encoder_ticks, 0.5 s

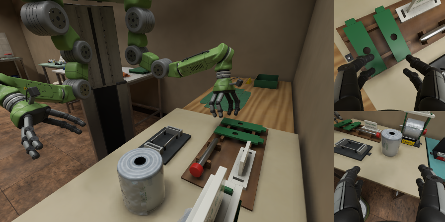R joints 51 -40 47 108 102 -125 59, 402 -264 142, 68 47 -56, 63 -76 12, 126, tips 18 -74 147, 18 74 147, -18 74 147, -18 -74 147. L joints 26 -15 70 55 59 -121 102, 532 336 84, 31 -18 -93, -15 -98 14, 70, tips 18 44 147, 18 -42 147, -18 -42 147, -18 42 147. Torso joints 740. Base. Camera 921 -238 400, -75 51 -41, 58 81 -4
2629,1590,2586,3279,3203,620,2719,126,18,-74,147,18,74,147,-18,74,147,-18,-74,147,2347,1881,2842,2676,2719,675,3211,70,18,44,147,18,-42,147,-18,-42,147,-18,42,147,740,0,0,2048

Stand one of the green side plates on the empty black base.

2631,1590,2587,3279,3205,619,2720,126,18,-74,147,18,74,147,-18,74,147,-18,-74,147,2229,2142,2739,2442,2567,686,3493,72,18,44,147,18,-44,146,-18,-44,146,-18,44,146,740,0,0,2048
